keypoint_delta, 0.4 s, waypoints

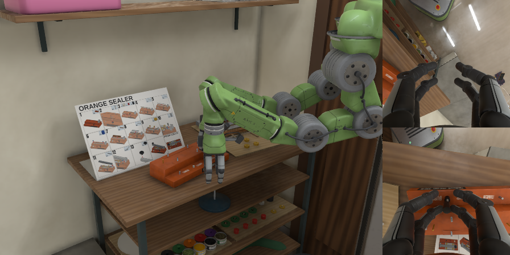R 71 629 1288, 0 100 0, -70 0 -71, 27, tips 18 -22 146, 18 22 147, -18 14 147, -18 -13 147. L 64 572 990, 0 100 0, 4 0 -100, 35, tips 18 25 147, 18 -25 147, -18 -25 147, -18 25 147. Base. Camera 716, 0 38 92, 100 1 0

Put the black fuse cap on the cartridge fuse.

R500507500498501498504501504t500500500i500500500m500489496r500510496 L500500500500500496500500505t500501500i500500500m500500500r500500500 B500500500
